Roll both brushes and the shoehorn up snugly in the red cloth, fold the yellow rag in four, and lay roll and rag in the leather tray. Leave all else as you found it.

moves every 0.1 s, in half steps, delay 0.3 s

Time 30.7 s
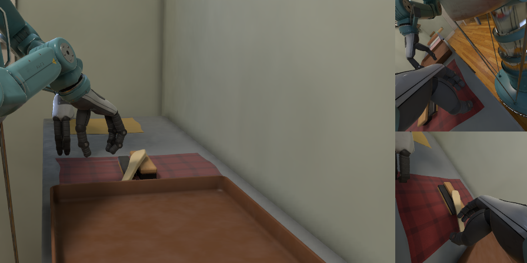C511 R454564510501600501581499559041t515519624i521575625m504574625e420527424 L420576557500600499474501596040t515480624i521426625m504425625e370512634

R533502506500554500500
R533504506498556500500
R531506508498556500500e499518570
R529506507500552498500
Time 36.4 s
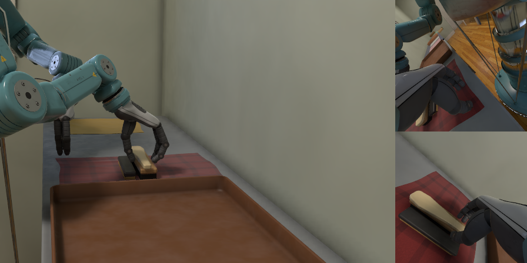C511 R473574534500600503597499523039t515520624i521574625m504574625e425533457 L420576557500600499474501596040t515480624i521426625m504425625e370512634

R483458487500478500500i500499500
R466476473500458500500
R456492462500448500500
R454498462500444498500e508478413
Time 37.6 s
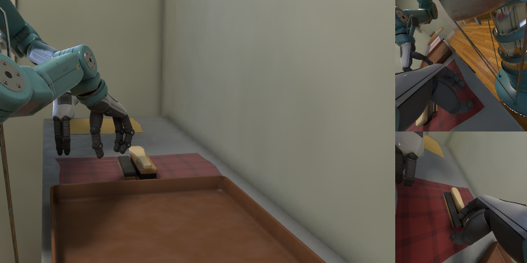C511 R454567518500600502551498586041t515519625i521574625m504575625e429521423 L420576557501600499474501596040t515480624i521426625m504425625e370512634

R452518469498446500500
R452522471500446500500
R454528478500444500500
R461532484498448500500
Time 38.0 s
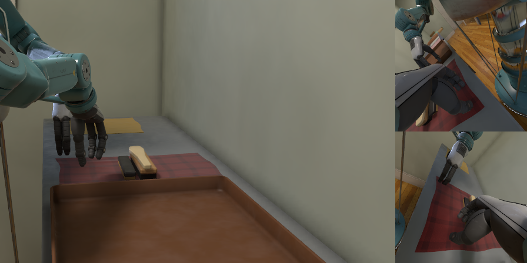C511 R443570511500600501514499599041t515519625i521574625m504575625e432513415 L420576557500600499474501596040t515480624i521426625m504425625e370512634

R475522492498466500500
R490508498
hold
hold
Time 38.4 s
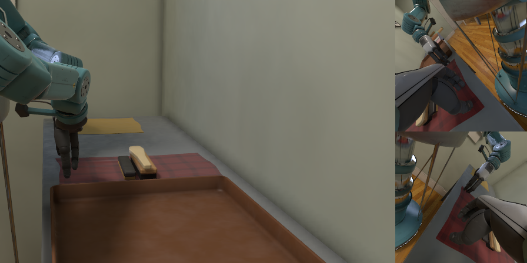C511 R434576507500600501477499597041t515519625i521574625m504575625e435510415 L420576557500600499474501596040t515480624i521426625m504425625e370512634

R500500500
R500508500 L501510502
R500524500 L503526503
R502534500 L503534503
R502534500 L502532500
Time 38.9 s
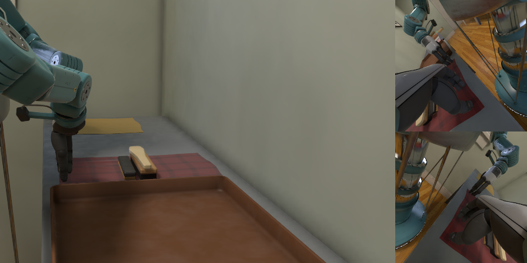C511 R434576507500600501475499597041t515519625i521574625m504575625e435510415 L420576557501600499474501596040t515480624i521426625m504425625e370512634

R500524502t500506500i500496500m500495500 L500522500t500496500i500504500m500505500
R497512503 L501510496
R497510505t500506500i500496500 L501508494m500505500
R498510508t501502499i500496500m500495500 L504508493i500504501m500505500
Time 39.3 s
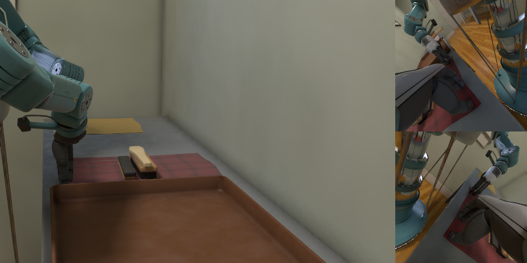C511 R434582507500600501475499597041t515518625i521574625m504575625e434512417 L421582558500600499474501596040t515481624i521426625m504425625e370514632

R498510510i500496500m500495500 L502508492m500505500
R496510509i500496500 L502508492t500496500i500504500m500505500
R496510507t500501500i500497500m500496500 L501508494i500505500m500505500
R496508507i500497500m500496500 L501508494i500505500m500505500
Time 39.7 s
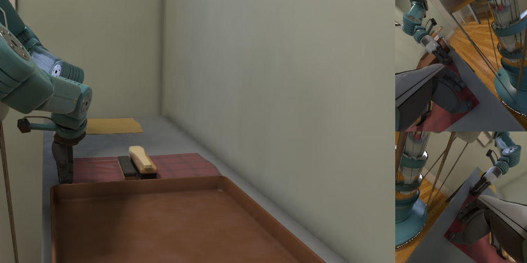C511 R434582508501600500475500597036t515518625i521569625m504569625e434513418 L421582556500600499474501596033t515479624i521431625m504432625e371515631

R496508507i500497501m500496501 L502508492t500496500m500505500
R496508507m500496501 L502508492t500495500i500505500m500505500
R496510507t501503500i500497500m500496500 L502508492i500505500m500505500
R496510507i500496500m500496500 L502508492t500495500
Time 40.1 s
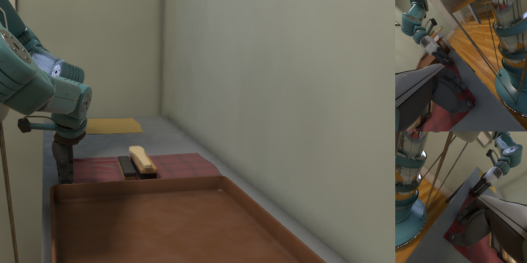C511 R433582510501600500475500597033t514516624i521563625m504563625e434514419 L421582555501600499474501597026t515478624i521438625m504438625e371516630

R497510505m500495500 L501508494t501494500i500504500m500505500
Ri500497501 Li500504500m500505500
Ri500497501m500495501 Lt501498500i500504500m500505500
Ri500496500m500495500 Li500505500m500505500
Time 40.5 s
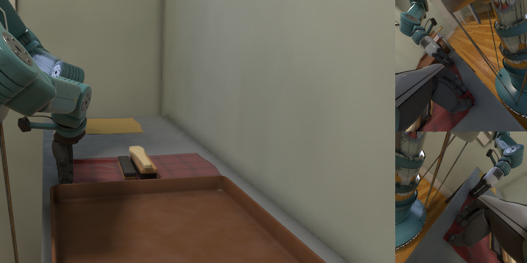C511 R433582511501600500475500597029t514514624i521558625m504557625e434515420 L422582553500600499474501596018t514476624i521444625m504443625e372517629

Ri501495500m500495500 Li500505500m500505500
R500510498i501495500m500494500 Li500505499m500505500
Ri500495500 Lt500494499i500502499m500501499
Rt501507500i500499500m500499500 Lt501485497i499506497m500503498
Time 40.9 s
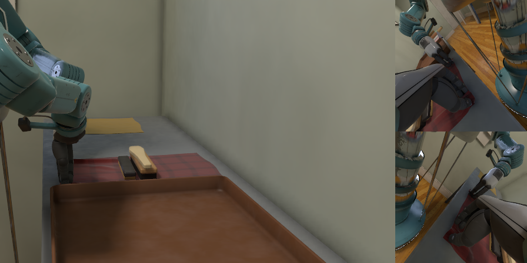C511 R433582512501600501475500597022t514516624i521553625m504551625e434515421 L422582553501600499474501597012t515475624i521448626m504449626e372517629

R500510494500500502500t501515498i499495498m501497498 Lt502479495i499509496m500505497
Rt502523496i499491496m501495497 Lt502479494i499510496m500506497
Rt502526494i499488494m501492496 Li499510496
Rt502520495 Li498511495m501506497
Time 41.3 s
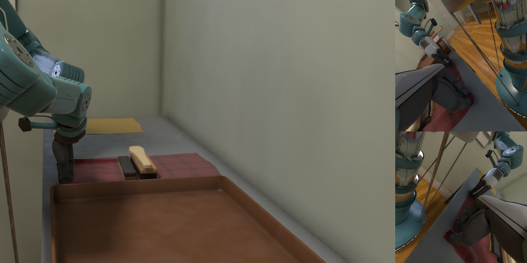C511 R433582512501600501474500597014t515519624i521547625m504548625e435515421 L422582553501600499474501597001t515468623i521453624m504451625e372517629

R504494501i500493497 L503496505t502482494
R512472501t502518495i501492496 L510472509t502481494i499511495m501506497
R514462502t503518495 L512464509
R506476500t503518495 L507476504i501512495
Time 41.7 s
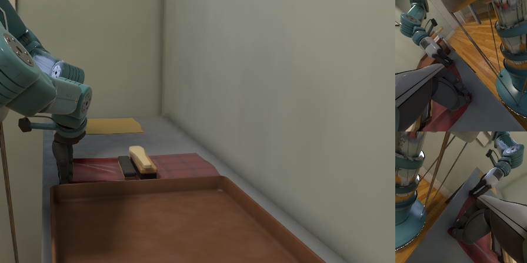C511 R433582512500600500474500597000t514528623i518542622m505541622e435515420 L422582553500600499474501597000t515468624i520453624m504453624e372517629

Rm500498499 Lt503481494m500506498
R500500500 Li500513494
L500500500t502479494
Lt503483494i497507496
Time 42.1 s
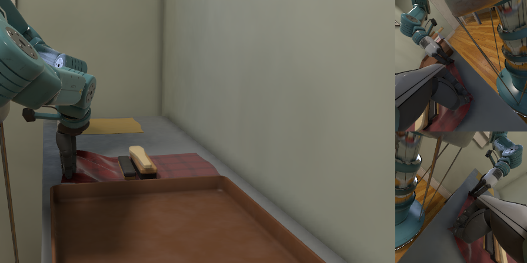C511 R435577512500600501474499597000t514532623i521543623m505542623e436513420 L424577554500600499474501596000t515467624i522454624m504454624e373515631

hold
Lt503484494
Li501511495
hold
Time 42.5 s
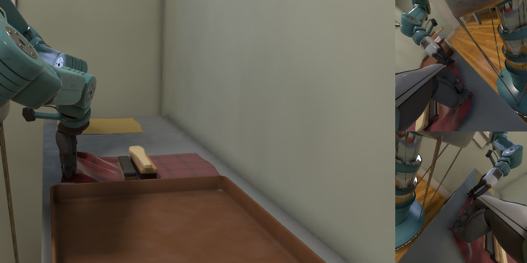C511 R435577512500600501474499597000t514532623i521543623m504543623e436513420 L424577554500600499474501596000t514462623i520455624m503454625e373515631

hold
hold
hold
R514466503500504500500 L514468503502496500500
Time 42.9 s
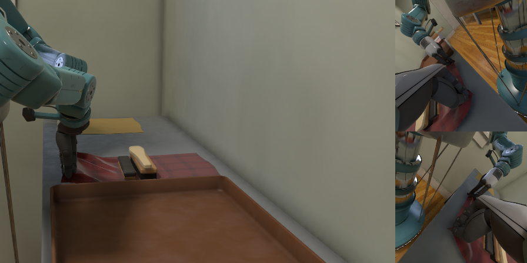C511 R435577512500600501474499597000t514532623i521543623m504543623e436513420 L424577554500600499474501596000t513462623i521456623m503453625e373515631

R529434507500508502500 L529436507501492502500
R543424511500510502500 L545424511500490502500
R550432513500510502500 L550430515500490502500
R560438515500510502500 L560438517500490502500
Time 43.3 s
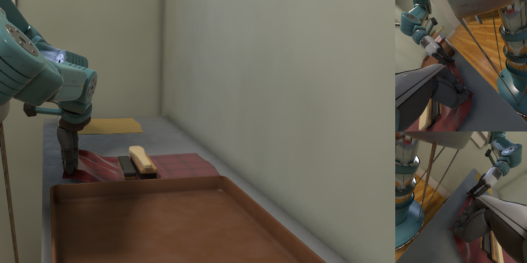C511 R438571513500600501477499597000t514532623i521543623m504543623e438511419 L426571555500600500471500596000t513462623i522456623m503453626e375513632

R568446517500512502500 L568448517500488502500
R576458519500512502500 L576460517500488502500
R579470520500510500500 L579470520500490502500
R583484523500510500500 L583484521500490502500
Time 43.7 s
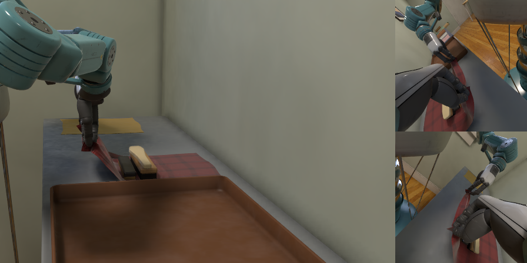C511 R449557516498600500485499599000t514532623i521543623m504543623e444506422 L438558558499600499464500593000t513461623i522456623m503454625e382509632

R585496522498512501500e528490538 L583496521500490500500
R583512521498512501500e525494541 L583510523500488500500
R579524520500510500500 L581524523500488500500
R574538519500510500500 L574540519500488500500
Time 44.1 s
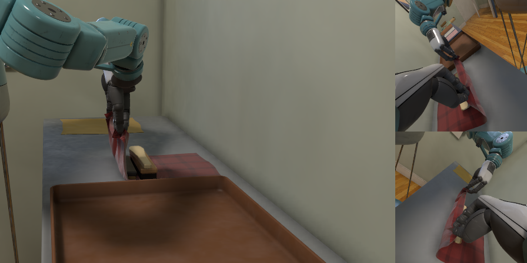C511 R466553520497600500493500600000t514533623i521543623m504543623e450503429 L455554562497600499457500590000t513461623i522456623m503454625e392508629

R568550517500510500500 L566552517502490500500
R558564515500512500500 L556564514502490500500
R545574511500512500500 L545572511500490500500
R528580505498512500500 L525580506500488500500e512520468
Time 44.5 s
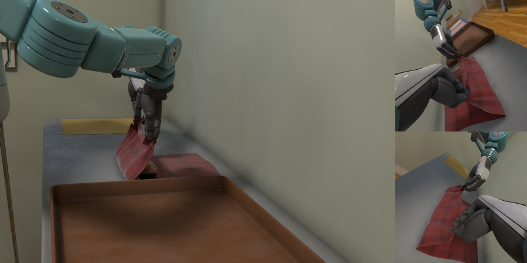C511 R482561524496600500500500600000t514533623i521543623m504543623e452505438 L471561566496600498450500587000t513461623i522456623m503454625e400509622

R508578500498510500500 L506578501500488500500
R479556493 L479554493
R457526489 L458526487
R444508484 L444510486
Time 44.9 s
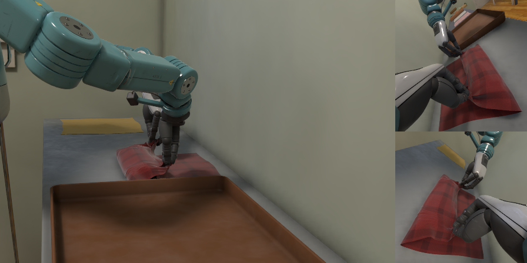C511 R488577525495600499508501600000t514533623i521543623m504543623e451511446 L477577568495600498443499582000t513461623i522456623m503454625e403513615

R440504483 L437506486
R442502485 L437506486
R444500486i498492496e485500461 L441504487
R464500489t502511497i499498499m500503500e492498475 L461504490t503491497i498504498m501500498
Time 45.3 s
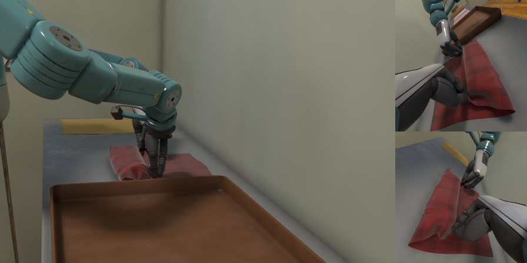C511 R477580522496600499509501600000t514533623i521543623m504543623e447513439 L466579565496600498442500582000t513461623i522456623m503454625e395516618

R485500494t501503500i500510502m500513502e497498489 L481504495t502501500i500491502m500491500
Rt500498501i499519503m500519502e500498498 Lt502508501i500482502m501484500
Rt501496501i500520502m500517501 Lt502509502i500482502m501483502
Rt500495502i499515501 L498502500i499481501m502486500
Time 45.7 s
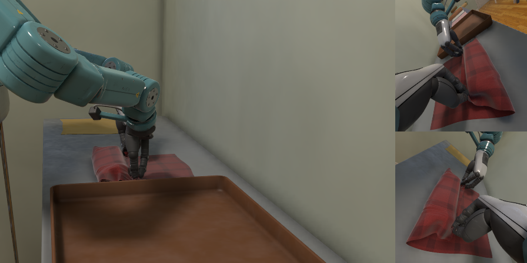C511 R471580521496600499509501600000t515534623i521545624m504547624e445513434 L460579563496600498442500582000t513461623i521455624m503452625e390517621

Rt500497501i500506500m500504500 Li499492500m501495500
Ri500501500 Li500498500m500500499
R506500501t500498500i500501500m500502500 L506498501t500502500i501500500m499500500
R530492505t500493500i500507500m500508500 L526492511t500508500i500494500m500494500
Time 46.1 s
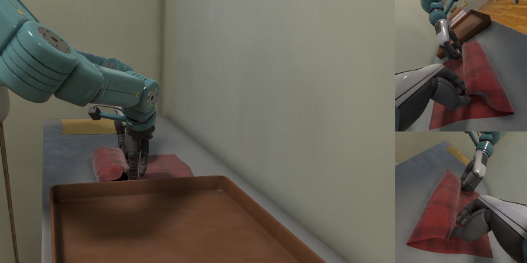C511 R471580521495600499508501600019t515530625i521564625m504563625e445513434 L459580563496600498443499582020t515469625i521435625m505435625e390517621

R555486510500500498500t500490500i500510500m500511500 L551486519500500498500t500511500i500490500m500490500
R571486512501500496500t500491500 L565486527501500496500
R573490512501500496500 L568490532503500497500
R574492510501500496500 L566494533503500497500i500499500
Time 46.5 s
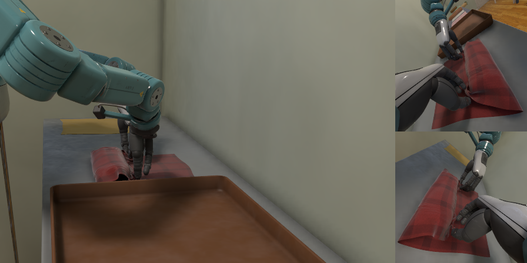C511 R476578522496600499508501600030t515525625i521570625m504570625e447512437 L465578565496600498443500582030t515476625i521430625m504431625e393516620

R574496509501500496500 L566496533501500496500
R577498507501502496500 L565498535501500496500
R571500506501502496500 L561498534501500496500
R545500503501500496500 L538500520
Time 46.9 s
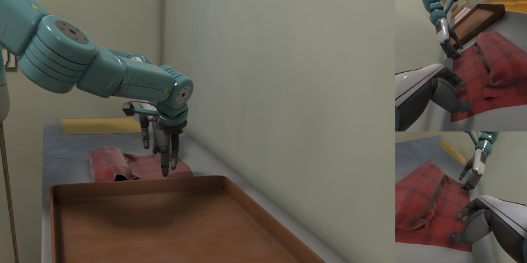C511 R492577524498600500508500600040t515520625i521574625m504575625e451510446 L479577572498600499443500582040t515481625i521426625m504426625e402513615

R516500502
hold
hold
hold
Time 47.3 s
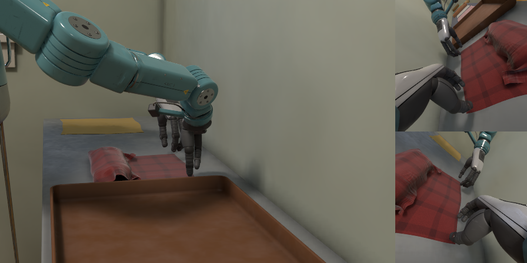C511 R502577525500600501509499600040t515519625i521574625m504575625e453509453 L487577576500600499443501582040t515481625i521426625m504426625e408511611

hold
R497516497 L501514502
R493530496 L503528503
R494534499 L504534501
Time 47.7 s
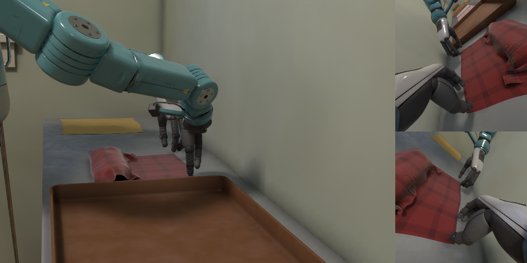C511 R502577525500600501509499600040t515519625i521574625m504575625e453509453 L487577576500600499443501582040t515481625i521426625m504426625e408511611

R498528500t500505500i500497500m500498500 L502528500t500496500i500503500m500502500
R500516502t500507500i500495500m500495500 L500518498t500494500i500505500m500505500
R499510506i500495500 L503510497
R500510508i500495500m500495500 L506510493t500494499i500505500m500505500
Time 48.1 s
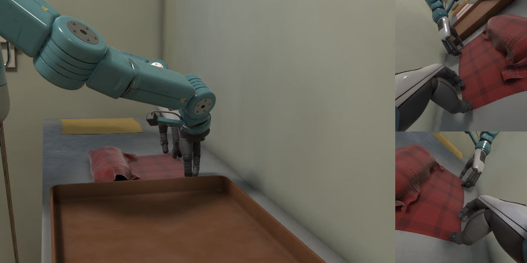C511 R501582524500600501509499600040t515519625i521574625m504574625e452511455 L488582576500600499443501582040t515481625i521426625m504426625e409513607

R502510509t501506500i500495500m500495500 L506510491t500493499i500505500m500505500
R500510506i500495500 L504510493i500505500
R500510508t500506500i500495500m500495500 L504510493i500505500m500504500
R500510508t500507499i500495500m500495500 L504508493t501495500i500504500m500504500
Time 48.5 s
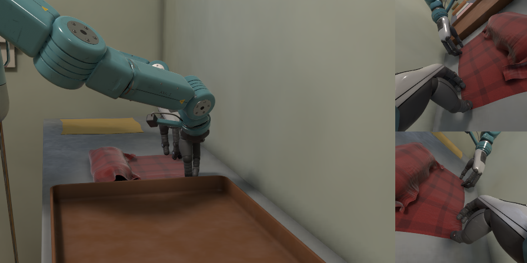C511 R501582526500600500509500600030t515523625i521567625m504568625e452511457 L488582575500600500443500582031t515478625i521433625m504432625e411512605

R499510510t500508499i500495500m500495500 L504508493i500504500m500504500
R500510508i500494500m500495500 L504508493t501494500i500504500m500504500
R500510508t501506500m500495500 L504510491t500493500i500504500m500504500
R500510508t501505500i500497500m500495500 L504510491t500492499i500504500m500504500
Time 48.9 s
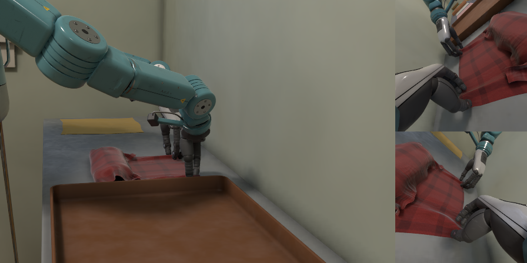C511 R501582528500600500509500600018t514528625i521560625m504562625e452511459 L489582574500600500443500582023t515477625i521439625m504438625e412512604

R500510508t501505500i500496500m500495500 L504510493t500491499i500505500m500504500
R499510506t501507500i500495500m500495500 Lt501491499i500505500m500504500
Rt501507499i500495500m500495500 Li500505500m500505500
Rt500508499i500494499m500495500 Lt500492499i500505500m500505500
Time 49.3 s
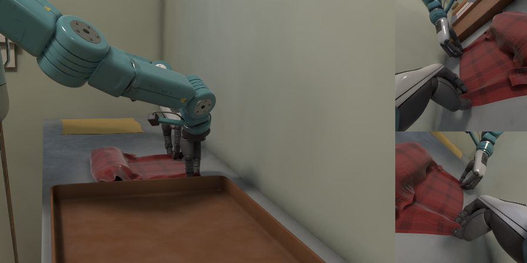C511 R501582529500600500509500600011t515531625i521556626m504557625e452510461 L490582573500600500443500582017t514474625i521443625m504442625e413512603

Rt500508499i500494499m500495500 Li500505499m500505500
Rm500495500 Lt500493500i500505499m500505500
Rt501504499i499498499m500499499 Lt500493500i500504499m500505500
Rt502513496i499492497m500495498 Lt500492500m500505500
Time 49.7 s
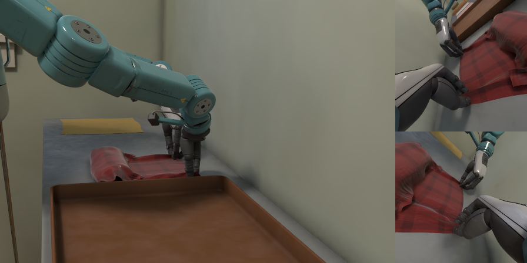C511 R501582529500600500509499600000t515536625i521550625m504551626e452511461 L490582573500600500443500582006t515469625i521449626m504448625e413512603

Rt503521492i498487494m500493496 Lt500490499
Rt503523491i498486494m501492496 Lt500489499
Ri498486494 Lt500488499
Lt501489498m500503499
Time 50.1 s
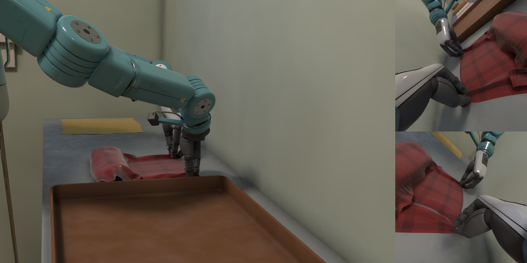C511 R501582529501600501509499600000t514537625i521549625m504549625e452511461 L490582573500600500443500582000t515467626i521452625m504452626e413512603

Lt502483494i499507497m500506497
Lt502476490i498513494m501508495
R499504498 L498508500t503474489i498515493m501508495
R493484494i496489495 L490486499
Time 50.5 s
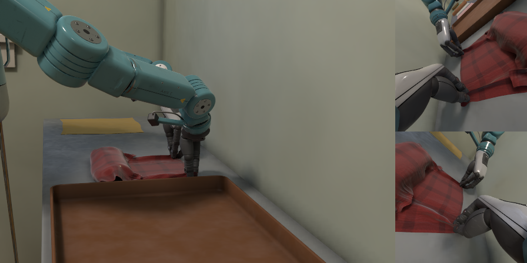C511 R501582529501600501509499600000t514537625i523547625m505549625e452511461 L491582572500600500443501582000t515464626i522451625m504452626e413512603

R488464491 L484466498t503474490e479494544
R489466493e507486465 L487468501e485492535
Ri498487494 L494486500
hold
